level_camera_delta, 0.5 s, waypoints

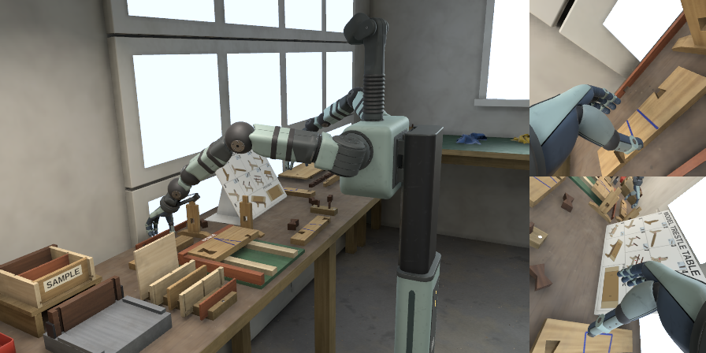R 138 483 2020, 0 100 -1, -82 -1 -57, 81, tips 12 -10 103, 18 88 105, 3 88 106, -11 89 102. L -366 565 1440, -1 100 0, 86 1 -51, 64, tips 13 -1 104, 18 -77 105, 3 -77 105, -11 -78 102. Base. Camera 642, -1 25 97, 100 4 0

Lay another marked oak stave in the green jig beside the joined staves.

R500500500t500500500i500499501m500501500r500499500 L497560500500500500489t500494500i500505500m500505500r500505500 B500500500
